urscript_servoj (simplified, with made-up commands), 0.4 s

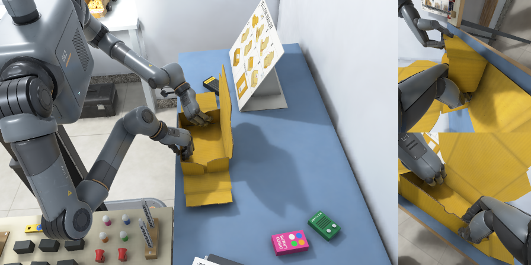R joints 6 37 -68 123 -17 -78 75, 370 -37 53, 1 3 -100, 100 5 1, 0, tips 17 34 123, 24 51 124, 6 51 123, -13 50 121. L joints -6 47 -40 118 40 -28 -65, 458 130 22, 64 -2 -77, 2 100 -1, 0, tips 17 -38 123, 24 -53 124, 6 -51 124, -13 -50 120. Torso joints 759. Base. Camera 456 -792 932, -2 69 -72, 100 -5 -8
right: servoj([0.1027, 0.6401, -1.1853, 2.1503, -0.2970, -1.3531, 1.3070])
right: rq_move(254)
right: set_thumb([0.017, 0.034, 0.123])
right: set_index([0.024, 0.051, 0.124])
right: set_middle([0.006, 0.051, 0.123])
right: set_ring([-0.013, 0.050, 0.121])
left: servoj([-0.1011, 0.8193, -0.6901, 2.0551, 0.6959, -0.4970, -1.1410])
left: rq_move(255)
left: set_thumb([0.017, -0.038, 0.123])
left: set_index([0.024, -0.053, 0.124])
left: set_middle([0.006, -0.051, 0.124])
left: set_ring([-0.013, -0.050, 0.120])
set_torso([0.759])
set_base([0.000, 0.000, 0.0000])

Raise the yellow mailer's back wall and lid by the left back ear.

right: servoj([0.1038, 0.6356, -1.1854, 2.1406, -0.2976, -1.3500, 1.3095])
right: rq_move(209)
right: set_thumb([0.017, 0.025, 0.123])
right: set_index([0.025, 0.064, 0.124])
right: set_middle([0.006, 0.064, 0.124])
right: set_ring([-0.014, 0.062, 0.121])
left: servoj([-0.0895, 0.8180, -0.6961, 2.0340, 0.7133, -0.4990, -1.1418])
left: set_thumb([0.022, -0.059, 0.115])
left: set_index([0.023, -0.043, 0.120])
left: set_middle([0.006, -0.044, 0.121])
left: set_ring([-0.013, -0.048, 0.119])
